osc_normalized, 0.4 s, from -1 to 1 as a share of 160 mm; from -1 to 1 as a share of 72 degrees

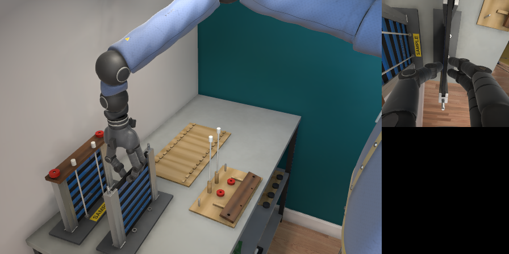R 797 6 239, -2 -1 -100, -100 -10 2, 11, tips 0 -17 177, 15 16 178, -15 16 178. Base. Camera 217 637 907, 41 -75 -52, -88 -47 -2

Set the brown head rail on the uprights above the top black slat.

[-0.002, 0.003, -0.003, 0.000, 0.000, 0.000, 0.15, 0.000, -0.158, 0.000, 0.000, 0.155, 0.000, 0.000, 0.155, 0.000, 0.000, 0.000, 0.000]
